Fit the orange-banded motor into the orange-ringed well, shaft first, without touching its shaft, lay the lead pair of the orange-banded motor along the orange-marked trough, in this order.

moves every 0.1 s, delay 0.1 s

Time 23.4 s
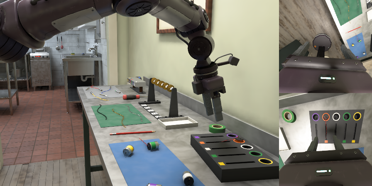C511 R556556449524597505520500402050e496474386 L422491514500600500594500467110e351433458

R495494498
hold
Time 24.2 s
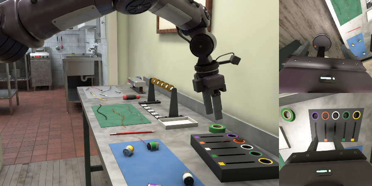C511 R559560449518598503519499402039e497473393 L422491514500600500594500467110e351433458

R515523501499500509500
R514523500499501509475
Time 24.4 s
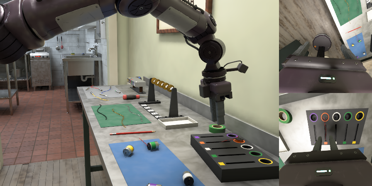C511 R563565449510599502519500402012e497475402 L422491514500600500594500467110e351433458

R512522500499501508500
R510520500499500507500e496522542
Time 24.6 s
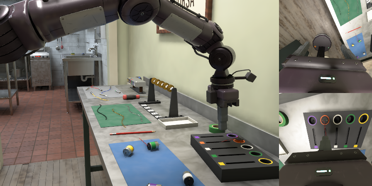C511 R566570449504600501518500402000e497480412 L422491514500600500594500467110e351433458

R505516500e496511525
R500511499500500501500e498505510
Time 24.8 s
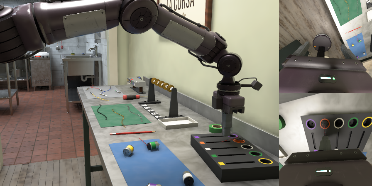C511 R568575450500600500518500402000e496482417 L422491514500600500594500467110e351433458

R498508498e499503505
R498506497
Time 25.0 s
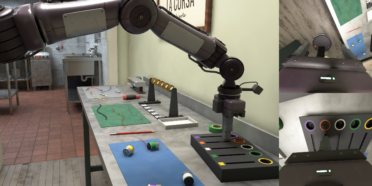C511 R568577450499600500518500402000e496482418 L422491514500600500594500467110e351433458

R498503498
R498499499
